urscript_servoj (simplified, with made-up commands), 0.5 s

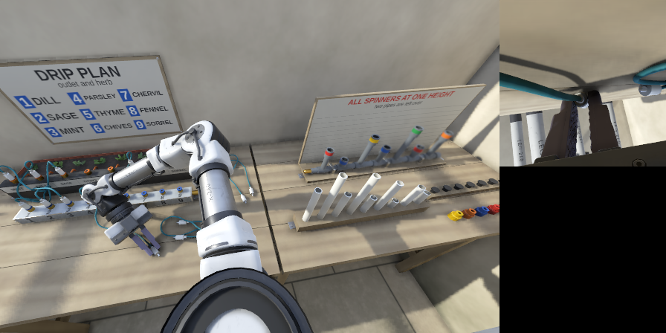R joints -1 97 -116 94 -44 104 -136, 490 239 15, -61 -56 -56, 67 -74 0, 13. Torso joints 582. Base. Head -9 46. Camera 249 -13 574, 68 -11 -72, -15 -99 0
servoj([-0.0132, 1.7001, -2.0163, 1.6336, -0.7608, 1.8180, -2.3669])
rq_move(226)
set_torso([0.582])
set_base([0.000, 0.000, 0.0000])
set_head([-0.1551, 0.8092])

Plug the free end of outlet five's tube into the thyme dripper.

servoj([0.0177, 1.7848, -1.9629, 1.6658, -0.7255, 1.7976, -2.3440])
rq_move(254)
set_torso([0.583])
set_base([0.000, 0.000, 0.0001])
